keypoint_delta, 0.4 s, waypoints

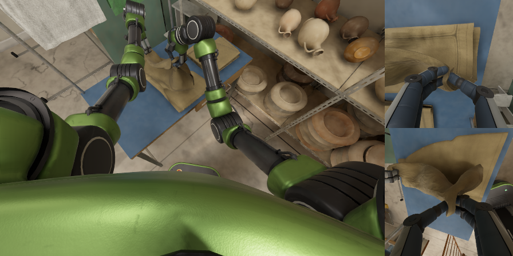R -84 518 526, -24 96 12, 79 27 -55, 0, tips 0 -7 141, 12 9 145, -12 9 144. L -277 640 734, 7 99 -7, -62 10 78, 0, tips 0 6 141, 12 -10 145, -12 -11 145. Base. Camera 1549, 0 94 35, 100 0 0

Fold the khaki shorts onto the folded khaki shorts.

R499500500499500499500500499t500515493i500486494m500486493 L500500499499500502499500502t500486493i500516493m500516493 B516488500
